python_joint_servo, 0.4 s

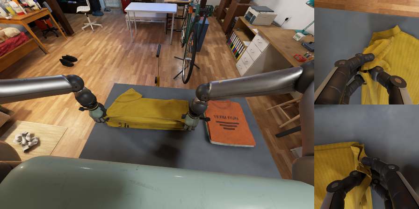R joints 96 32 -124 115 -59 -8 -11, 425 -161 89, -1 0 -100, -100 0 1, 4, tips 0 -8 143, 23 0 146, 0 14 146, -23 -1 144. L joints 97 68 -122 112 -65 -8 -49, 423 383 100, 0 0 -100, 100 -1 0, 0, tips 0 8 143, 23 5 142, 0 -10 149, -23 4 143. Torso joints 798. Base. Head 5 55. Camera 127 8 734, 57 5 -82, 9 -100 0
right.servo_j([1.672, 0.564, -2.172, 2.011, -1.034, -0.142, -0.192])
right.gripper.move(0.004)
right.move_thumb(0.000, -0.008, 0.143)
right.move_index(0.023, 0.000, 0.146)
right.move_middle(0.000, 0.014, 0.146)
right.move_ring(-0.023, -0.001, 0.144)
left.servo_j([1.687, 1.185, -2.135, 1.961, -1.126, -0.135, -0.851])
left.gripper.move(0.000)
left.move_thumb(0.000, 0.008, 0.143)
left.move_index(0.023, 0.005, 0.142)
left.move_middle(0.000, -0.010, 0.149)
left.move_ring(-0.023, 0.004, 0.143)
torso.move(0.798)
base.move(0.000, 0.000, 0.000)
head.move(0.088, 0.958)

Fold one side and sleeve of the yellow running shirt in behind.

right.servo_j([1.623, 0.567, -2.191, 2.047, -1.014, -0.215, -0.169])
right.gripper.move(0.000)
right.move_thumb(0.000, 0.007, 0.135)
right.move_index(0.023, -0.009, 0.141)
right.move_middle(0.000, 0.003, 0.143)
right.move_ring(-0.023, -0.004, 0.143)
left.servo_j([1.636, 1.223, -2.155, 2.004, -1.076, -0.198, -0.859])
left.move_thumb(0.000, -0.008, 0.135)
left.move_index(0.023, 0.006, 0.142)
left.move_middle(0.000, 0.008, 0.141)
left.move_ring(-0.023, 0.006, 0.142)
